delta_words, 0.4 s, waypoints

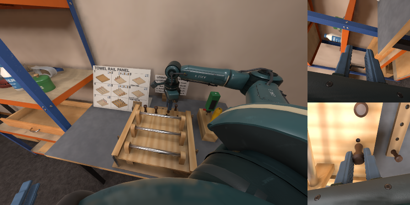R 84 386 426, 0 100 0, -13 0 99, 19. L -399 426 81, -35 2 94, 2 100 -1, 24. Base. Head -35 40. Camera 538, 0 64 77, 100 0 0

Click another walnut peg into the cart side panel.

R left 7 down 13 near 1 tipaway 0 close 19 B500500500 E501500
